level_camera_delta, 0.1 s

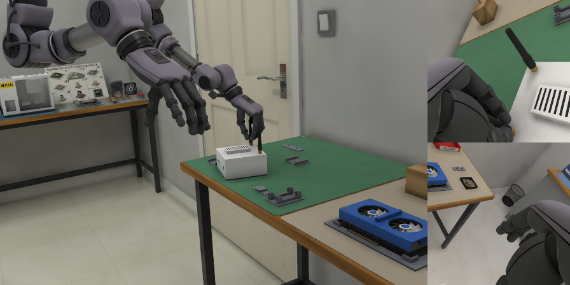R -81 172 784, 0 100 0, 85 0 -53, 96, tips 15 -12 123, 26 105 124, 5 106 125, -16 106 122, -40 102 103. L 95 375 1430, 0 100 0, -87 0 50, 4, tips 15 -36 124, 21 -54 125, 5 -55 125, -12 -42 56, -28 -39 51. Base. Camera 475, -2 26 96, 100 7 0

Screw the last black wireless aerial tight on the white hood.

R500500501t500500500 L500500501500531500496t499484495i499507497m500508497r500499500l500499499 B500500500
